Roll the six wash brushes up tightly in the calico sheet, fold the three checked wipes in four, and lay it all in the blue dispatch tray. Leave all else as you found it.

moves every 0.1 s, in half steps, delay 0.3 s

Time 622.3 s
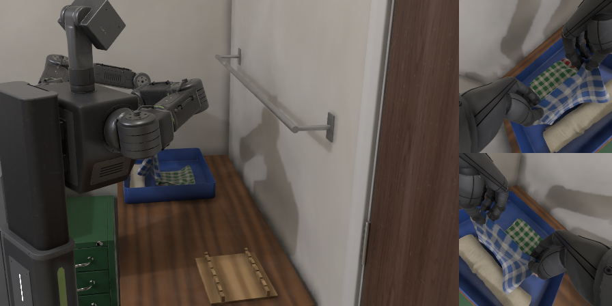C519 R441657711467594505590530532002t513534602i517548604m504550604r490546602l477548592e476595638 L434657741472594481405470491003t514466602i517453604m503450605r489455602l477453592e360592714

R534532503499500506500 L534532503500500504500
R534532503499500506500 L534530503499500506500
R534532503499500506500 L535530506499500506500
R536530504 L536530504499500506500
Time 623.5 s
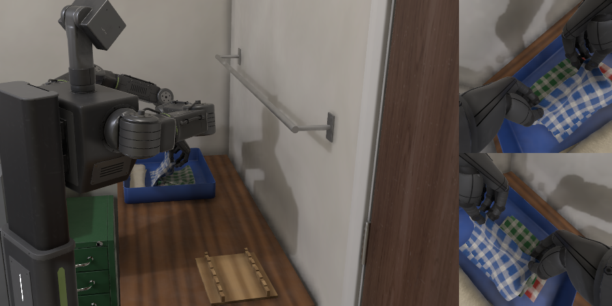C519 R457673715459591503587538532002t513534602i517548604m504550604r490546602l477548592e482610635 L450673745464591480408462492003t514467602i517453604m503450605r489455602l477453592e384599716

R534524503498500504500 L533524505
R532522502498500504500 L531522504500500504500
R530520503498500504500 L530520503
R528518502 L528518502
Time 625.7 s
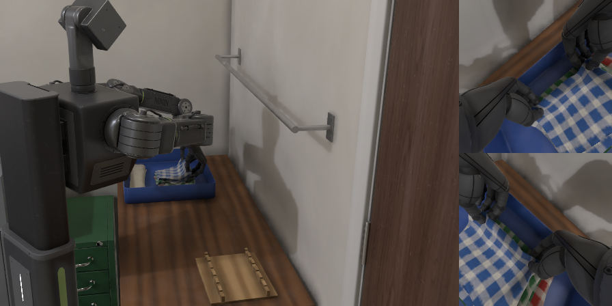C519 R469683718453589502584544531002t513534602i517548604m504550604r490546602l477548592e481618635 L463683748459589479410457492003t514467602i517453604m503450605r489455602l477453592e408612709

R502498496
L500498496
R502500496502500496500
R504500497503502495500 L503500495500500496500
R504500495503502488500t500500501i500499500r500502500l499501500 L504500495501500489500t499499500i500501500r500498500l500498500
R504500497505500485500t500494502i500504501m500502501r500506500l499506500 L504500495503500484500t499505501i500496500m500498500r500494500l500494500
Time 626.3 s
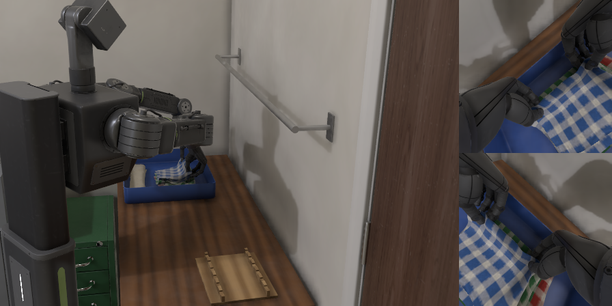C519 R470683718454589502584544531002t513534602i517548604m504550604r490546602l477548592e481618635 L463683748459589479410457492003t514467602i517453604m503450605r489455602l477453592e407612709

R504498497506500478500t500490502i500506501m499504501r500508500l500507500e496506500 L504498497504500478500t499509502i500493501m500496500r500492500l500492500
R505498498506500474500t500492501m499503501l500506500 L502496496506500474500i500495501
R504498497506500474500t500492501i500506500m500505501r500506500l500506500e491514500 L504496497507500472500t500508501i500494501m500495501r500493500l500493500
R504500495506500474500t500497500i500502500m500502500r500502500l500503500 L504496495506500474500t500503500i500497500m500498500r500497500l500497500
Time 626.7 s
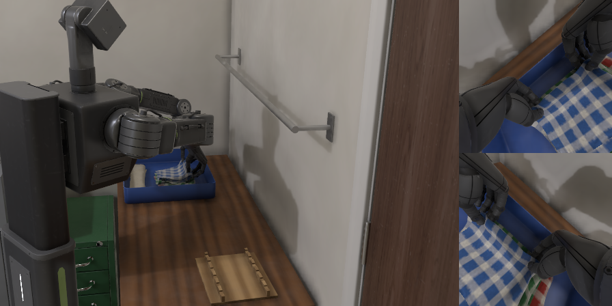C519 R470683718458591503587539531005t513533603i517549605m504551604r490548602l477550592e481617635 L464683748463591479408461492004t513468603i517452604m503449605r489452602l477451592e406612710

R504498497507500477500t500495500i500504500m500504500r500504500l500505500 L504498497505500476500t500505500i500495500m500496500r500495500l500495500
R505498498506500478500t500498500i500501500m500501500r500502500l500502500e490508502 L504498497503500479500t500502500i500498500m500498500r500498500l500498500
R505496498505500480500t500496500i500504500m500504500r500505500l500504500 L504496497504500482500t500504500i500496500m500496500r500496500l500496500
R505496498504500482500t500498500i500502500m500502500r500502500l500502500 L504496497504500482500i500498500m500498500r500498500l500498500
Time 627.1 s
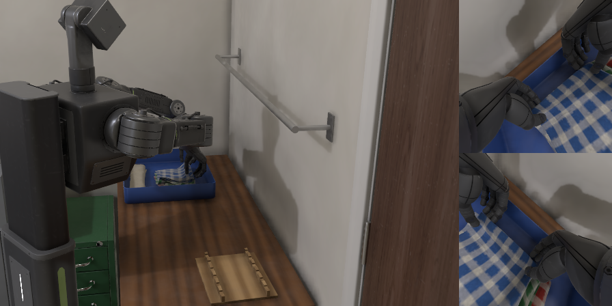C519 R471683718471596506591525533020t513523605i517556605m503556605r490556602l477557592e481619634 L465683748477596482404475491020t513477604i517444605m503444605r489444602l477442592e397610713

R506492496502500486500t500496500i500504500m500504500r500504500l500504500 L504492497505500485500t500504500i500496500m500496500r500496500l500496500e487496505
R504488497503500488500t500498500i500502500m500502500r500502500l500502500e493504501 L504488497503500488500i500498500m500498500r500498500l500498500e487496505
R502480496t500497500i500503500m500503500r500503500l500503500 L502480496t500503500i500497500m500497500r500497500l500497500e495488502
R500472496 L500470496e496486503
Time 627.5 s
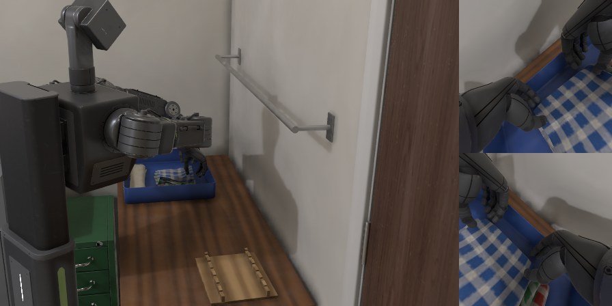C519 R473683718483598509593513533027t512520604i517559605m503559605r490560602l477561592e480619635 L466683748487598485401486491027t513480604i517440605m503441605r489440602l477438592e392611714

R496460494499500502500t500497500i500502500m500502500r500502500l500502500 L495460496t500502500m500498500r500498500e491482505
R490452489498500504500i500502500m500502500 L488452492498500504500t500503500i500498500m500498500r500498500l500498500e487474505
R478446481497500505500t500497500i500502500m500502500r500502500l500502500 L477444487497500505500m500498500r500498500
R466438475498500508500i500502500m500502500r500502500e524452496 L465438481498500508500t500502500i500498500m500498500r500498500l500498500
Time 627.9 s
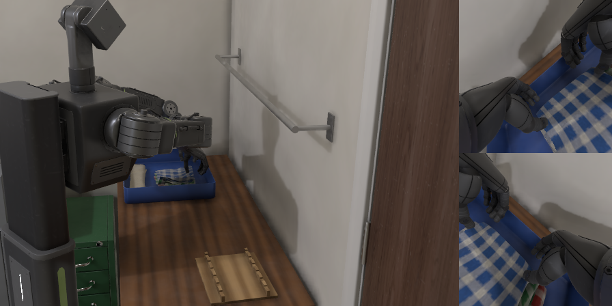C519 R473681718488599510594508533033t512517604i517562605m503562605r490563602l477565592e480619635 L467681748492599486401491491034t512484604i517437605m503437605r489437602l477435592e389609715

R457434466498500508500t500497500i500503500m500503500r500503500l500503500e523430498 L454434476498500508500t500502500i500498500m500498500r500498500l500498500
R450432460498500508500e517414502 L447432472498500508500t500502500i500498500m500498500r500498500l499497500
R450436460498500508500t501497500i500503500m500503500r500503500l500503500e513418500 L446436474498500508500t500503500i500497500m500497500r500497500
R456444463498500508500 L450442476498500508500r500498500l500498500
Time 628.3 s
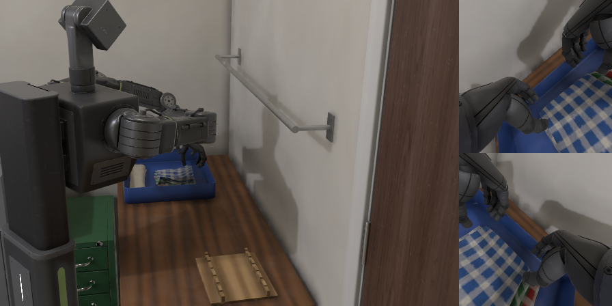C519 R470673716485598510594511533038t512514604i518565605m503565605r490565602l477567592e484614634 L464673747490598485401489491039t512486604i517435605m503435605r489435602l477433592e385603716

R466456470t500499500r500501500e500444500 L462456482
R477470478e498458499 L476468486
R487484485 L486482491
R493492492497500501500 L492490494499500502500
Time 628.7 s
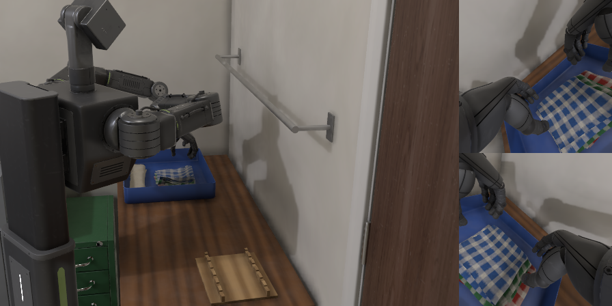C519 R463662711481598509593515533045t513511604i518568605m503568605r489568602l477570592e487601634 L455662743486598485402484491044t512489604i517432605m503432605r489432602l477430592e375595716

hold
L500498496
hold
R502498496
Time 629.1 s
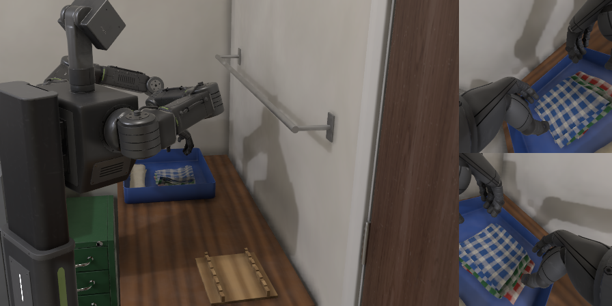C519 R459659708480598509593516533045t512511604i518568605m503568605r489568602l477570592e487596633 L452658742485598484402483491045t512489604i517432605m503432605r489432602l477429592e371593716

hold
hold
L501498498
hold
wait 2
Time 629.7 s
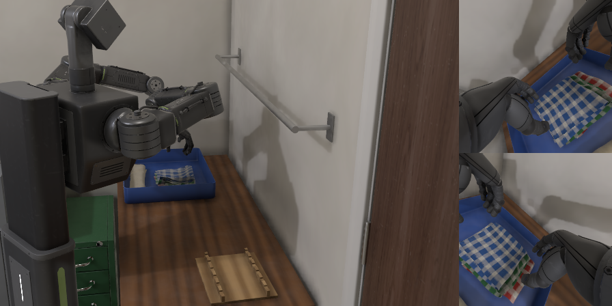C519 R459659708480598508593517533045t512511604i518568605m503568605r489568602l477570592e487596634 L452658742484597484402482491045t512489604i517432605m503432605r489432602l477429592e371593716

R499502497502500501500
R498506499503500499500t500497500i500503500m500502500r500503500l500502500
R498512504504500497500t500496500i500504500m500504500r500504500
R497520505506502496500t500498500i500502500m500502500r500502500l500502500e489522508
R497528507507502495500t500494500i500506500m500506500r500506500l500503500e487528509
R497532510508502493500t500497500i500502500m500502500r500502500e487538509
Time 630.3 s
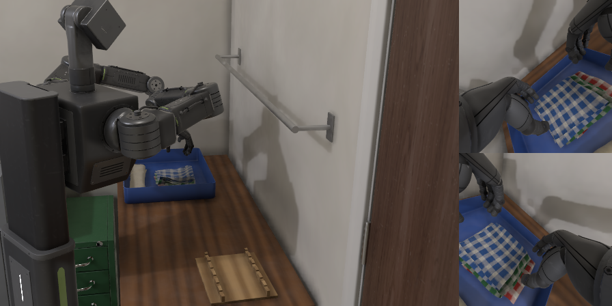C519 R459659708480598509593516533048t512509604i518570606m503569605r489570602l477572592e487596634 L452658742484597484402482491045t512489604i517432605m503432605r489432602l477429592e371593716

R497536512508502493500t500493500i500507500m500507500r500507500l500504499e483540507
R497536512508504493500t500497500i500502500m500502500r500502500e484544506
R496536509508504493500t500493500i500507500m500507500r500507500l499507497
R496536509506502492500t500497500i500503500m500503500r500503500l500504499
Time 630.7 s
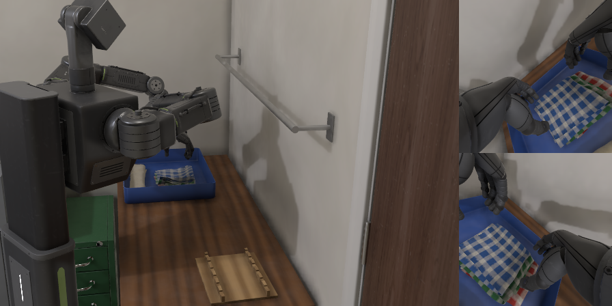C519 R459664710483598512594512533057t512505604i518574606m503574605r489575602l477575592e485600635 L452659742484597484402482491045t512489604i517432605m503432605r489432602l477429592e371593716

R497534510504502491500t500495500i500505500m500505500r500505500l500505498e473536509
R496534509504502491500e475536506
R498530508504502491500t500496500i500503500m500504500r500504500l500503498
R497526505504502491500
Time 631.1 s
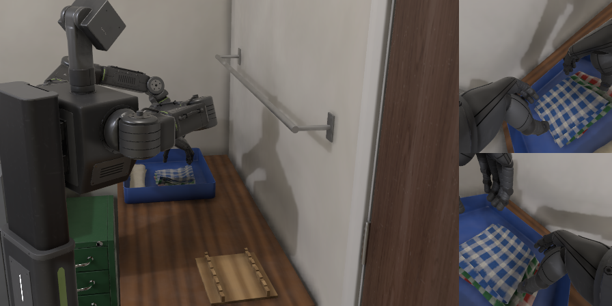C519 R459670713487598516595507531070t512498604i518581606m503580606r489581602l477581589e482606636 L452658742484597484402482491045t512489604i517432605m503432605r489432602l477429592e371594716

R498520504
R499514502l499502499
R498506499501500498500
R499502497501500498500
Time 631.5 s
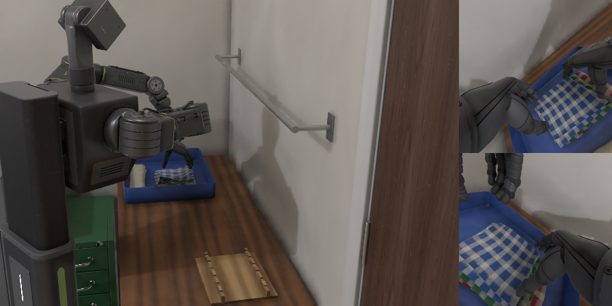C519 R458675715492598518595502530078t512494604i518585606m503584606r489585603l478582589e479611637 L452659742484597484402482491045t512489604i517432605m503432605r489432602l477429592e371594716

hold
hold
hold
R502500496
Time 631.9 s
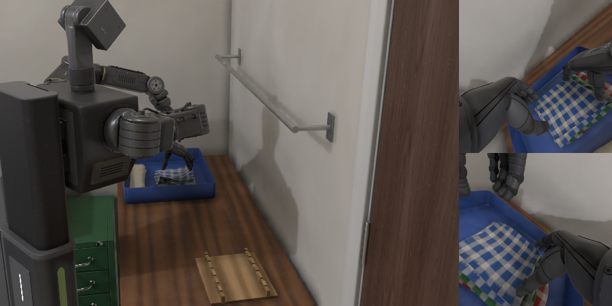C519 R458677715494598518595500530078t512494604i518585606m503584606r489585603l477583589e477612637 L452658742484597484402482491045t512489604i517432605m503432605r489432602l477429592e371594716

R502504496
R500508496
R501510494
R501510494e499518497
R501512494
R501512494
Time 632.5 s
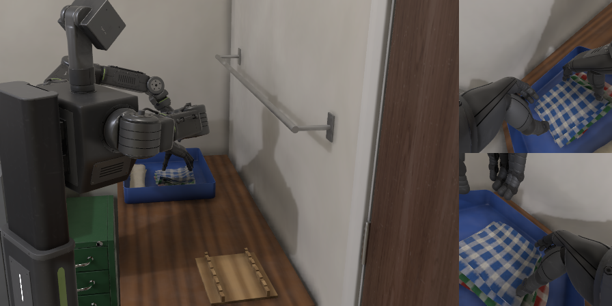C519 R458678715494598518595500530078t512494604i518585606m503584606r489585603l477583588e477613637 L452658742484597484402482491045t512489604i517432605m503432605r489432602l477429592e371594716

R499514493
R501512494
R501512494
R501512494
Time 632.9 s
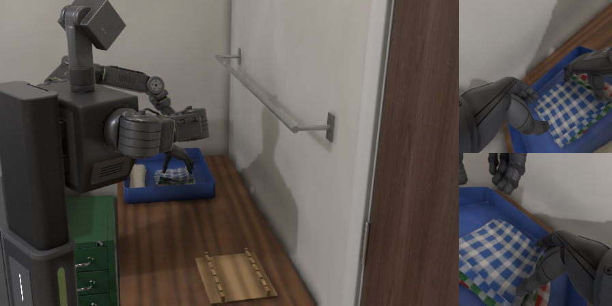C519 R458680714494598518595500530078t512494605i518585606m503584606r489585603l477583588e477615637 L452658742484597484402482491045t512489604i517432605m503432605r489432602l477429592e371593716

R501514494e497520496
R499514493e494524499
R499514493
R501512494
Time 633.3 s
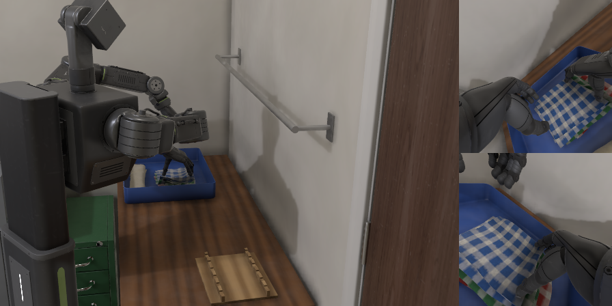C519 R458682714494598519595500530078t512494605i518585606m503584606r489585603l477583588e477616636 L452658742484597484402482491045t512489604i517432605m503432605r489432602l477429592e371593716

R501514494
R500512496
R500514496e495520496
R498514495e493522497
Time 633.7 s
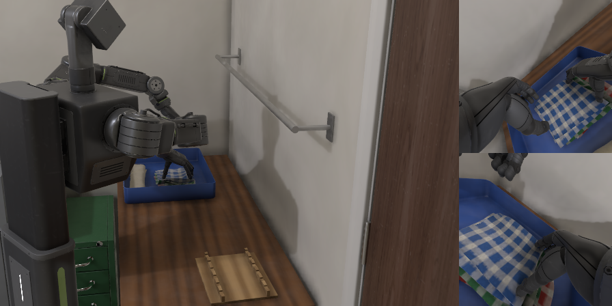C519 R458685713494598518595500530078t512494605i518585606m503585606r489585603l477583588e477619636 L452658742484597484402482491045t512489604i517432605m503432605r489432602l477429592e371593716

R501514494e495522497
R501512494e495518497
R501510494
R500508496
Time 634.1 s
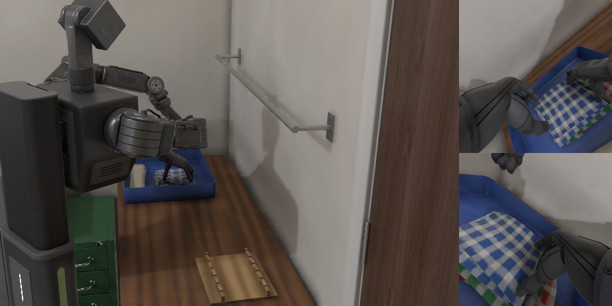C519 R458687713494598518595500530078t512494605i518585606m503585606r489585603l477583588e477622635 L452659742484597484402482491045t512489604i517432605m503432605r489432602l477429592e371593716

hold
hold
Rt501501500
Rm500499500
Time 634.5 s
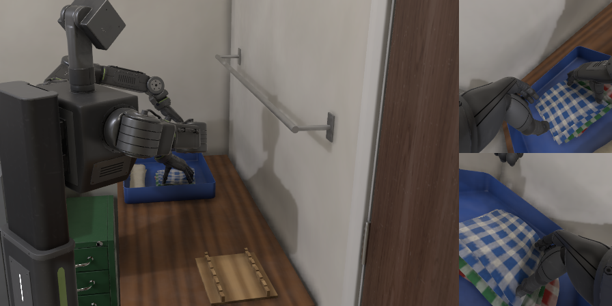C519 R458689712494598518595500530079t512494604i518585606m503585605r489585603l477583588e477624635 L452658742484597484402482491045t512489604i517432605m503432605r489432602l477429592e371593716

R501502498500500500500
hold
hold
R499500497
hold
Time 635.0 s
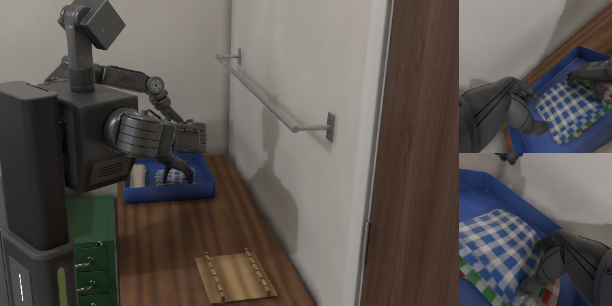C519 R459689712494598518595500530079t513493604i518585606m504585605r489585603l477583588e476624635 L452658742484597484402482491045t512489604i517432605m503432605r489432602l477429592e372593716

Rt500502501
hold
Rm499499500
hold
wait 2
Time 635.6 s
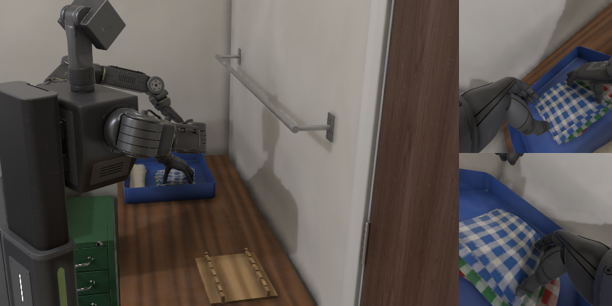C519 R458689713494598518595500530078t513494605i518585606m503584605r489585603l477583588e476624635 L452658742484597484402482491045t512489604i517432605m503432605r489432602l477429592e372593716

R500496496
R500490496m499500501
R499480497e501478507
R501470498e505464509
R500456496499500502500i500501500r500499500l499500500e507450512
R499446493496500503500t500505501i500499500m501499500r500495500l500498501e512442508
R501438489496500505500t500509502i500496501m501498500l500498501e514434507
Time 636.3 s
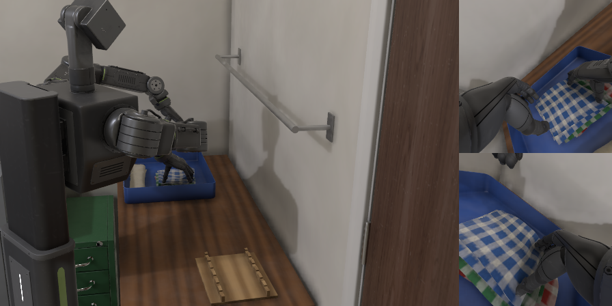C519 R458687712494598518595500530078t513495605i518585606m503585606r489585603l477583588e477623635 L452659742484597484402482491045t512489604i517432605m503432605r489432602l477429592e372593716

R502432487495498506500e518436504
R502430483493498510500t500495499i500505499m500501500r500503500l500502499e522436500
R502426481492498512500t500498500i500505499m500500499r500505500l500503498e524438496
R501424480491496514500t500503500i500502499m500499499e526436492
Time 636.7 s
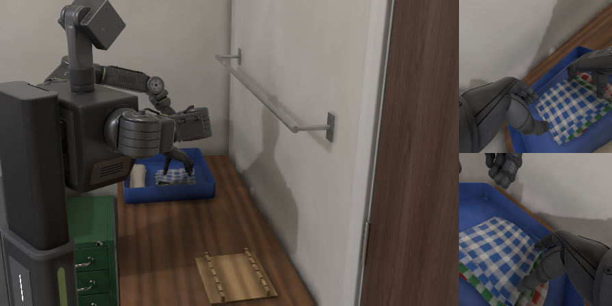C519 R458679712493598517595502530069t513501606i518580607m503583606r489581603l477581589e479614636 L452658742484597484402482491045t512489604i517432605m503432605r489432602l477429592e371593716

R501424480491496514500i500499500m500498500e523438489
R501430480491496514500t500494498i500501499m500502500e518442491
R502438483492496512500e516454490
R501452485494498508500e511462490
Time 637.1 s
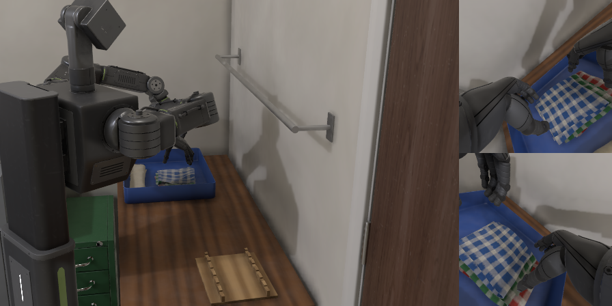C519 R458667709486598513594509532068t513502606i518582606m503583605r489585603l477582589e483603635 L452658742484597484402482491045t512489604i517432605m503432605r489432602l477429592e371593716

R501466489496498505500
Rt500499500i500501500
hold
hold
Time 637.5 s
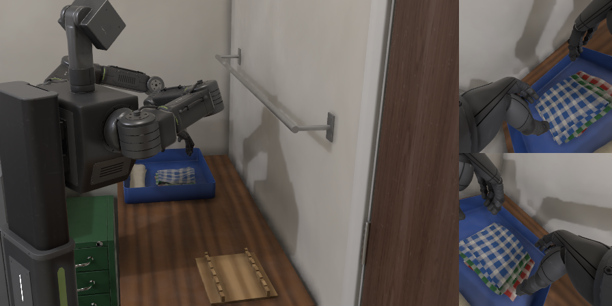C519 R458658707480598509593516533077t513495604i518584605m503585605r489585603l477582589e487594633 L452658742484597484402482491045t512489604i517432605m503432605r489432602l477429592e371593716

hold
R499494493 L497494492500498500500
R498488486499496502500t500499500m500501500l499503498 L491488487499496502500t500503500i500498500m500498500r500497500l500498500
R494478475498492504500 L481478475499492502500i500497500m500497500l500497500
R491470463498488504500t500499500i500501500m500501500r500501500l499504498e525474481 L470468466498488504500i500498500m500498500l500498500
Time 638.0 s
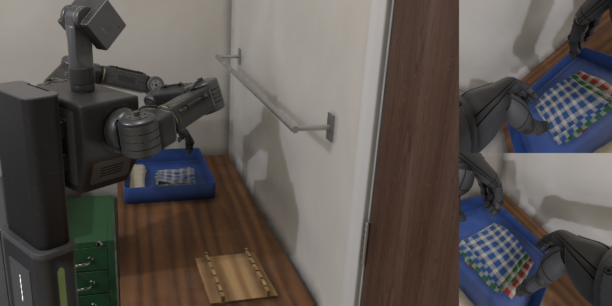C519 R458656706479598508593517533078t513494604i518585605m503585605r489585603l477582589e487593633 L452658742484597484402482491045t512489604i517432605m503432605r489432602l477429592e371593716

R486460451497486505500e529466476 L460458454497486505500t501504500i500496500m500496500r500496500l500498500
R482454445497484505500t500499500i500501500m500501500r500502500e532462471 L454450447497484505500t501502500i500498500m500498500r500498500
R482450440497482507500e533462469 L450446443497482507500t500506500i500494500m500494500r500494500l500496499
R484448441497480507500t500499500i500501500m500502500l500503499e527450466 L450444443497480507500t500502500i500498500m500498500r500498500l500498499
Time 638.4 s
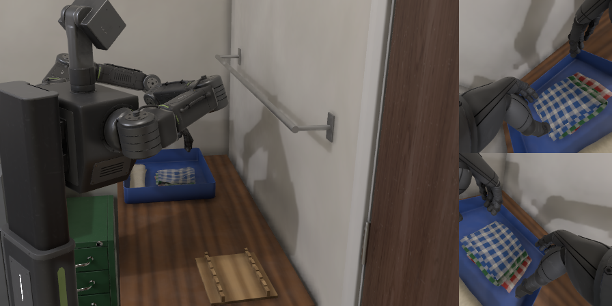C519 R457653702478597506591519537080t513493604i518586605m503586605r489586603l477583588e490591631 L449655738484597483403481486050t512492604i518429605m503429605r489429602l477427592e367592715

R485448439497480507500e520434463 L448444442497480507500t500507500i500493500m500493500r500493500l500494498
R483448439497480507500t500499499i500501499m500502500r500501500e510420460 L448444442497480507500t500502500i500498500m500498500r500498500l500497499
R481448438497480507500t500499500e503414457 L448444442497482507500t500507500i500493500m500493500r500493500l499494498
R483448439497482507500t500498499i500502499m500501500r500502500l500501499e500414453 L448444442497482507500t500503500i500498500m500497500r500498500l500498499
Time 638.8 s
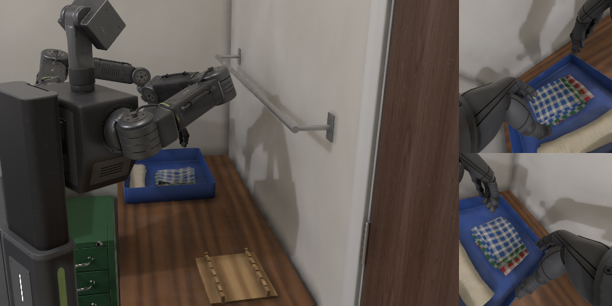C519 R454645693474596502586522546081t513492604i518587605m503587605r489587603l477586587e495584626 L441647729482596479405478477060t513497604i518424606m503424605r489424602l477423591e357587713

R483448439497482507500e505430453 L448444442497482507500t500507500i500493500m500493500r500493500l500495497
R484450441497482507500t500499500e506442454 L449444444497482507500t500503500i500498500m501497500r500497500l500497499
R485452444497482507500t500499500m500501500l500499501e511458459 L452448448497482507500t500506499i500493499m501493500r500493500l499494497
R486458451497484505500l500499501e513470464 L458454453497484507500m500495500l499495497
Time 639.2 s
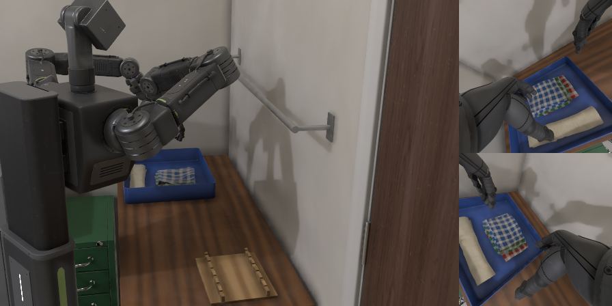C519 R451637684470595498580526554081t513491603i518585606m503588605r489589603l477587586e496570619 L432638720482595476409474467072t513503604i518418606m503418605r489418602l477419589e347586709

R490468462498488504500l500500501e513484473 L469464463497488505500
R493478472498492504500l500501499e509492482 L479476474498492504500
R497488483 L488486483
Rl499502499 Lt500501500
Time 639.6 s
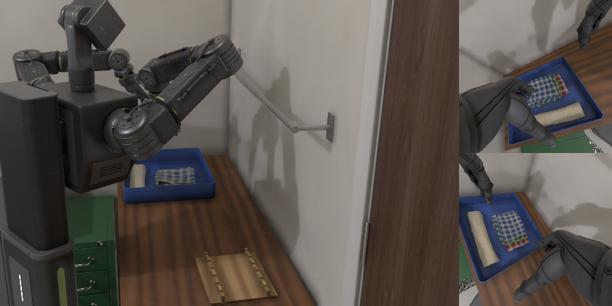C519 R449629675467594494573529561081t513489603i518585606m503589605r489590603l477587586e498561612 L424630712481594473414471459081t512509604i518411604m503411606r489410603l477414587e339587706

R500496496500498500500
hold
hold
hold
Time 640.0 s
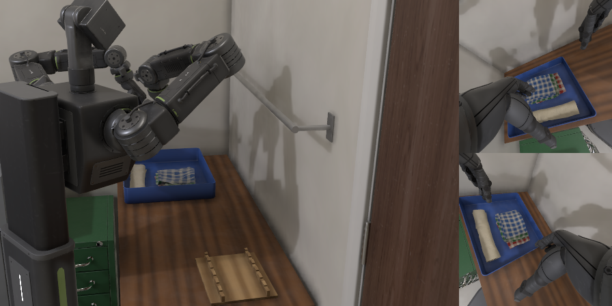C519 R448627673466594492571531563081t513489603i518585605m503589605r489590603l477586587e499560609 L422628710481594472415470457081t512511603i518411604m503410606r489410602l477415587e337588704

hold
R499500497
hold
hold
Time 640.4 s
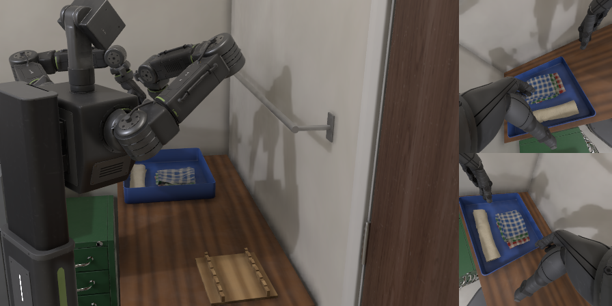C519 R448627672467594492571531564081t513489603i518585605m503589605r489590603l476588586e499560609 L422627710481594472415469457081t512511603i518411604m503410606r489410602l477415587e337588704

hold
hold
hold
hold
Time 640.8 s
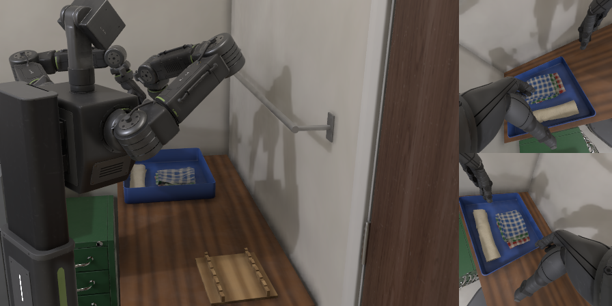C519 R448627673467594492571531564081t513489603i518585605m503589605r489590603l476588586e499560609 L422628710481594472415469457081t512511603i518411604m503410606r489410602l477415587e337588705

done
